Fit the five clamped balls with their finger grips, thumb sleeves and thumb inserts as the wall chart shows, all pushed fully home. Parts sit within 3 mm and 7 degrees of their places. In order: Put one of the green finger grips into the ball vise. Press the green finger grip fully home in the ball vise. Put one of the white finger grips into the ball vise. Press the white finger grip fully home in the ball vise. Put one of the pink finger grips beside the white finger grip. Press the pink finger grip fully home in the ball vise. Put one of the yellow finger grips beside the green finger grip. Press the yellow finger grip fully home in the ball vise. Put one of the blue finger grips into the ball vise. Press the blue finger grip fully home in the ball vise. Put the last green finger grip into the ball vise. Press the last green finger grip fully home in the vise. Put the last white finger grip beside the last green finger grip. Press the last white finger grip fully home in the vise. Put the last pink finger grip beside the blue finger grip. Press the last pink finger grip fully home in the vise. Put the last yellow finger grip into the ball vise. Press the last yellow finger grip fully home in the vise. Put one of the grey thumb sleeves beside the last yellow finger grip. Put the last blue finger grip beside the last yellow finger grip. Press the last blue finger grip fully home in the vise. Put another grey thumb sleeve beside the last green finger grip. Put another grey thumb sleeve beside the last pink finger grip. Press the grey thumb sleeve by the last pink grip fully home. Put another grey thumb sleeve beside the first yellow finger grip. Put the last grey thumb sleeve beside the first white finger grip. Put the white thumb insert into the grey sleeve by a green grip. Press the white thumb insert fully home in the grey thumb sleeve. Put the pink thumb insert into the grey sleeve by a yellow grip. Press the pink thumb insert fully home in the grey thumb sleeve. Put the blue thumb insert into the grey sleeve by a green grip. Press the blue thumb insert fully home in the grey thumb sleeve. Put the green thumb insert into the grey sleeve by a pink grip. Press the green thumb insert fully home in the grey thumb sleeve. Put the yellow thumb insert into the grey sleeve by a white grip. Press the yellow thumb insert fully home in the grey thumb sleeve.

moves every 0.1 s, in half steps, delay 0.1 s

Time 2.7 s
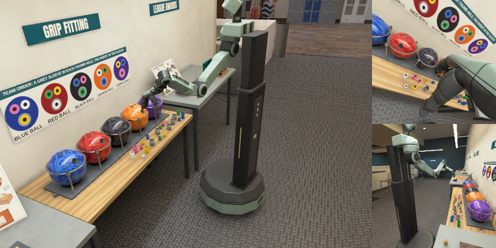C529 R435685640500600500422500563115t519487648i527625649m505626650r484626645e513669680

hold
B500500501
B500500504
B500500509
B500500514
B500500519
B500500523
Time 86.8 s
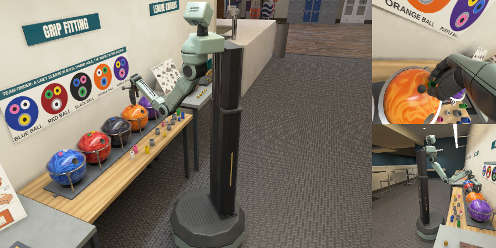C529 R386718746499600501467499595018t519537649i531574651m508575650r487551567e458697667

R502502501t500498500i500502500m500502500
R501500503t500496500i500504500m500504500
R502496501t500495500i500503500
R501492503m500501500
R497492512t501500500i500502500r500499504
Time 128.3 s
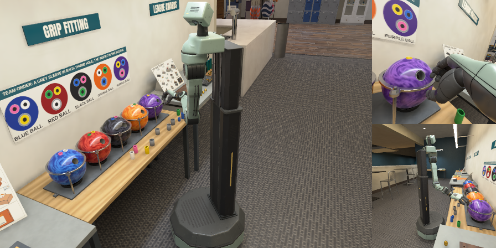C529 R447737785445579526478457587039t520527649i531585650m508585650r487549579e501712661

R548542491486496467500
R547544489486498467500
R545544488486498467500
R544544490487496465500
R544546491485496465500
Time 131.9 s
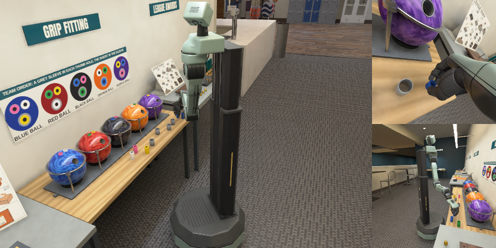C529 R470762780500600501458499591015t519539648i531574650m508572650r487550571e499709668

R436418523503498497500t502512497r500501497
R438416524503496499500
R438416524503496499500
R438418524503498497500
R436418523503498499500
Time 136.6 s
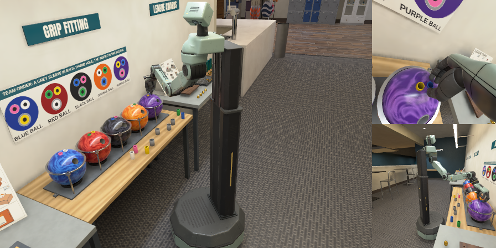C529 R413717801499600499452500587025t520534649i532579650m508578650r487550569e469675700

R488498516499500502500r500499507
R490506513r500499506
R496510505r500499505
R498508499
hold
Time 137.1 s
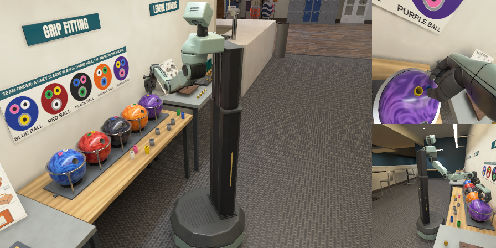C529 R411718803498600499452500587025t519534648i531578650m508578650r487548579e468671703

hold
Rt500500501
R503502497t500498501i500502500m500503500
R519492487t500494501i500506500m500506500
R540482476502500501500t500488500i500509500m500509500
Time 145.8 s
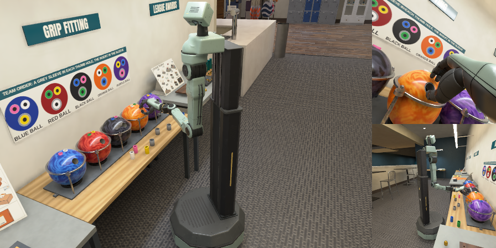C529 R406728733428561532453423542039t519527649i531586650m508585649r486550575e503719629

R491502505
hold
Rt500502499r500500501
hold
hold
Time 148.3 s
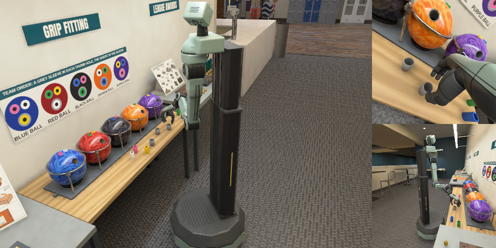C529 R452761742499600500414499551051t519521648i531592650m509592649r486549580e500716648

hold
R502514496t500502500i500499500m500499500
R504528495499500497500t500505500i500496500m500496500
R503530497
R503522499t500504500i500496500m500496500
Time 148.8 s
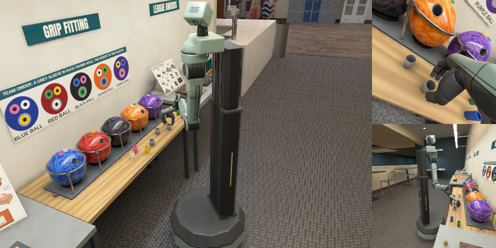C529 R453765742501600500414501551046t519524648i531589650m509589649r486549580e500716647

R501514498t500503500i500496500m500496500
Rt500503500i500496500m500496500
Ri500496500m500496500
R500500500t500503500i500496500m500496500
Rt500503500i500496500m500496500
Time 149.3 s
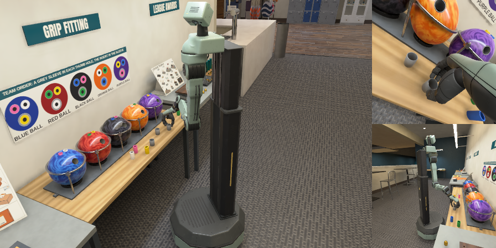C529 R453768742501600500414501551034t520529648i531582650m509583649r486549580e500716647

Rt500503500i500496500m500496500
Rt500499500i500501500m499500500
Rt500504500i500499500m500499500r500500499
Rt501509498i499497499m500497499r500500496
Rt501512497i499494499m500495498
Rr500500496
Rt500511498i499493499m499493498r500500497
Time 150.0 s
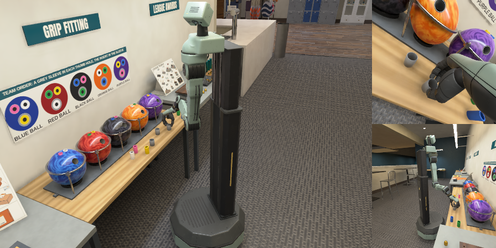C529 R453768742501600500414501551030t520532648i531581650m508581650r486549576e500716647

R499496497r500500497
R493476490501498503500r500501497
R484454482505496504500r500501497
R467444461509490509500
R451444440511486514500r500501497
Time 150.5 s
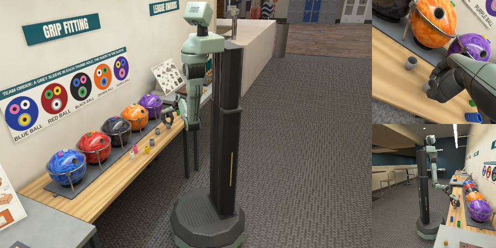C529 R450761739498600503413497549029t519531648i530580650m507580649r486550571e500717643

R441448431513484515500
R438454429515482516500
R436456429514482517500r500501498
R436458429512482517500
R436460429512480517500
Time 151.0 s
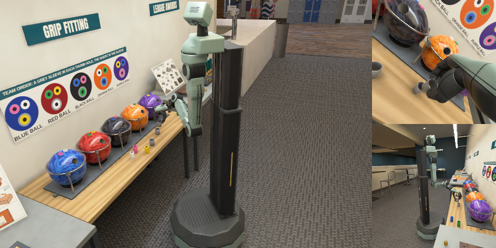C529 R435748722485598514408481534029t519531648i530580650m507580649r486551568e503719630

R435460430514482517500
R433460430514482517500
R436462429512482517500
R436460429512482517500
R433460430514482517500
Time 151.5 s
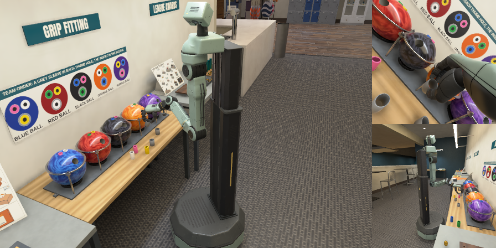C529 R416737702468592523408464515029t519531648i530580650m507580649r486551567e508719620

R433462430514482517500
R436464429514482517500
R437462431514482517500
R437466436512482517500
R445480453509486513500
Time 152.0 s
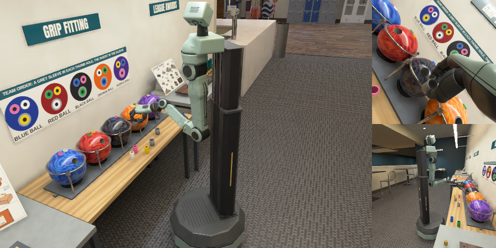C529 R397725683451582528414450494029t519531648i530580650m507580649r486551567e512719618

R456492471505490509500
R475498488502494505500
R490500498
R497502501
hold
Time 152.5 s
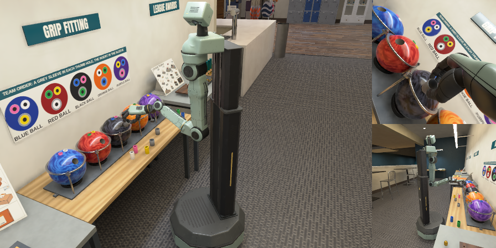C529 R387722675443577528418445484029t519531648i530580650m507580649r486551567e511719620

hold
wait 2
Rt501512497m500495498
R501502503
hold
R500500500
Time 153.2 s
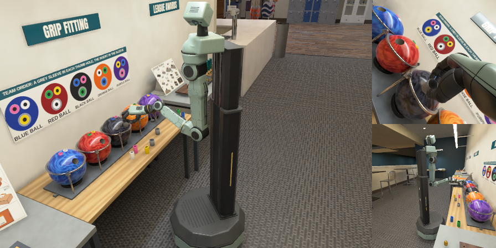C529 R387723676443577528418445484029t519531648i530580650m507580649r486551567e511719620

hold
hold
R497500501500498500500
R495502502498498499500
R493504506496498500500
R491504505
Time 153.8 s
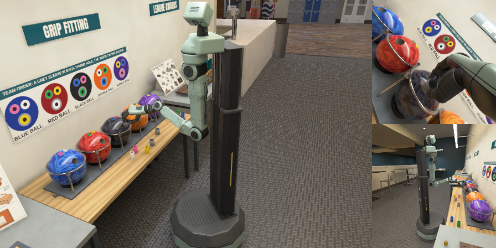C529 R386723676443577527418445484029t519531648i530580650m507580649r486551567e510719621

R492504503503500503500
R497508501505500509500
R500512500505500513500
R502508501505500509500
R502504501503500503500
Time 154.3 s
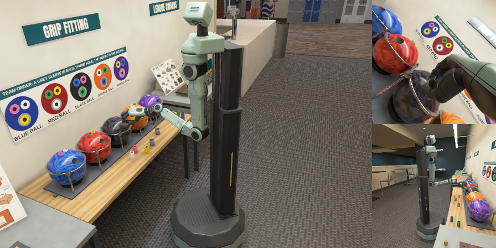C529 R385725677437572528422440482029t519531648i530580650m507580649r486551567e511719620

R500500500
hold
hold
hold
R496512500506498511500t500507499i500496499m500497500
R490524502510498520500t500501500i500499500m500499500
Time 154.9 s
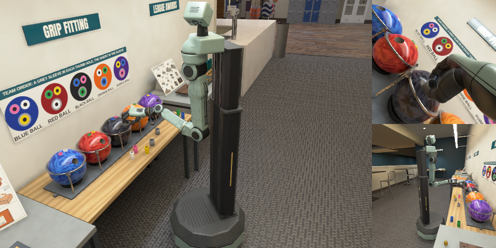C529 R385725677436571529424438481029t519531648i530580650m507580649r486551567e511719619

R488528508508502517500t500499500i500501500m500501500
R482524509
R486514507t500500499i500501500m500501500
R494506504t500499500i500501500m500501500
Rt500497500i500503500m500503500
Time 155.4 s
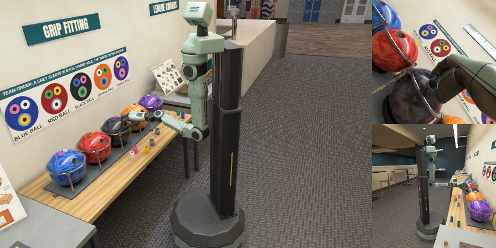C529 R381731679429563532430432478033t519529648i531582650m507581650r486551567e511719620

Rm500504500
R501498498t501499500i500503500r500499503
R503496497r500498507
R497490497r501497508
R485482495m501500500r500498508
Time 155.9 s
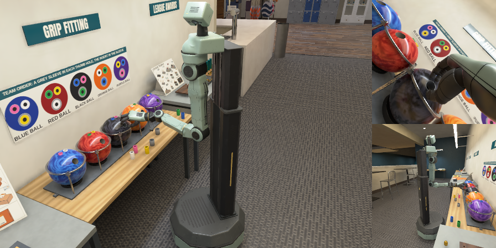C529 R381730678429563532430432478039t520527648i531585650m508585650r486549573e511719620

R482486496
R487500500r500500504
R494506504
hold
hold
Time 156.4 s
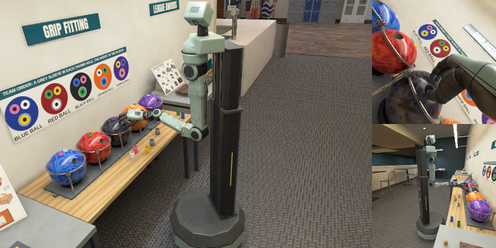C529 R378728678430563532429432478038t520528648i531585650m508585650r487548580e510719621

R519502507498500495500t499498501i500501500m500501500
R544504518494502489500t499494501i500504500m500505500
R566514535489504482500t499493500i500506499m500506500
R576526546485506475500t500495500i500505500
R576534555484506473500
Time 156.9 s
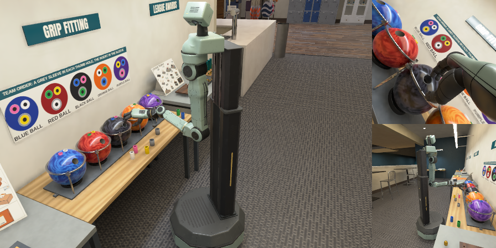C529 R392732685440574529421441485050t519521649i531591650m509591650r487548580e511719618

R572540558483506470500i500501500
R572544560483508470500
R571546561483508470500
R568546562484506468500
R567544564484508468500
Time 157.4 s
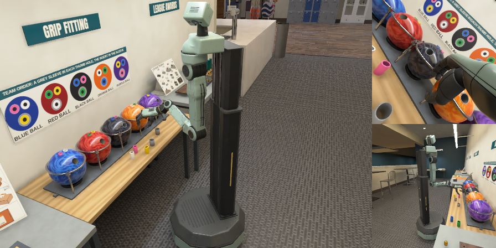C529 R411743699461590519408460497052t519520649i531592650m508591650r487548580e507719621

R566546566485508466500
R561546568483506466500
R548540573482508467500
R534534575484508468500
R520532562489506475500
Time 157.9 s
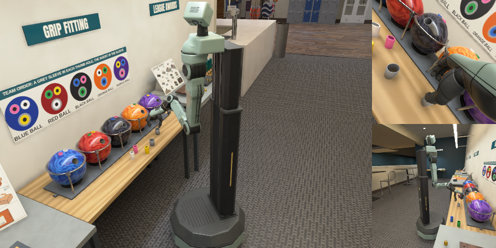C529 R428756717490599505401489508052t519520649i531592650m508591650r487548580e499718637

R509528542492504483500
R504518520
R500506504
hold
hold
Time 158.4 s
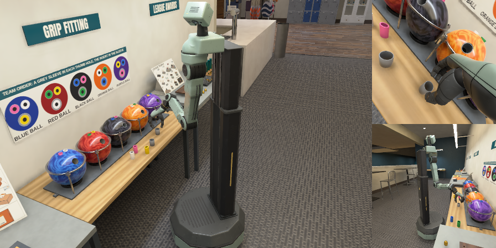C529 R431761725500600499401500511052t519520649i531592650m508591650r487548580e495716649

R500502500
hold
hold
hold
R500514500t500504500i500497500m500497500
R498528499t500506500i500495500m500495500
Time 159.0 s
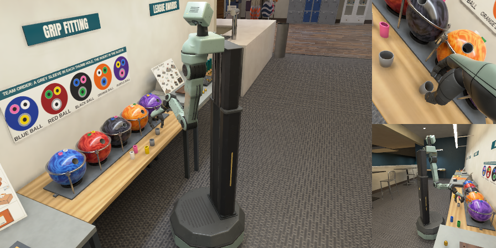C529 R431762725500600500401500511052t519520649i531592650m508591650r487548580e495716649

R498530499
R500524500t500505500i500495500m500495500
R500512500t500505500i500495500m500495500
R500504500t500505500m500495500
Rt500505500i500496500m500495500
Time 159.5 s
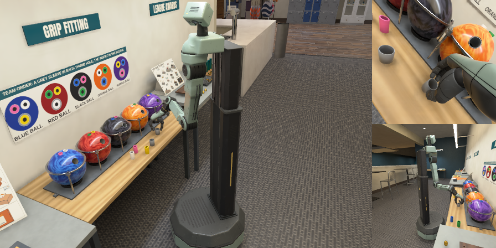C529 R430768725500600500401500511036t520529649i531584650m508583650r487548580e495716648

Rt500505500i500496500m500495500
Rt500500499i500495500m499500500
Rt500505498i500499499m500498499
Rt501511497i499498499m500496498r500500497
Rt501513497i499497499m500495498r500500496
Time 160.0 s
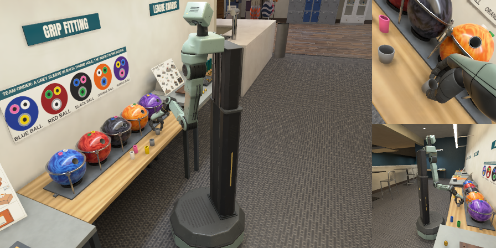C529 R430768725500600500401500511031t520531648i531581650m508581650r487548579e495716648

Rt501509499m500496499
Rr500500496
R499496497t500509498
R493478486502500501500m500495498r500500497
R485456471503500503500r500501497
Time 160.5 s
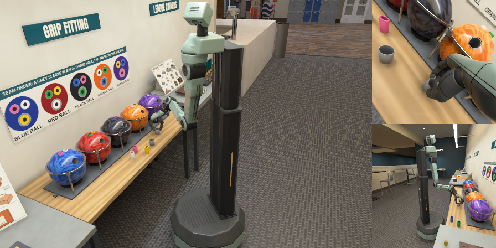C529 R430767724500600500401500511030t520532649i531582650m508581650r487548573e495716648

R472450447504502506500r500501497
R457452425502504510500t500510498i499495499r500501497
R452456414504502511500t500512497m500494498r500501497
R450460413504502511500
R450460413503504512500r500501498
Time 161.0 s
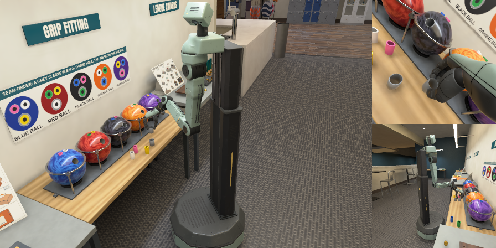C529 R420754706493600504401492512030t520532648i530581650m508581650r487550569e498718636

R450460413503504512500i499494499r500502499
R450462413504502515500
R448462412504502515500
R448462412503504512500
R448464412503504512500
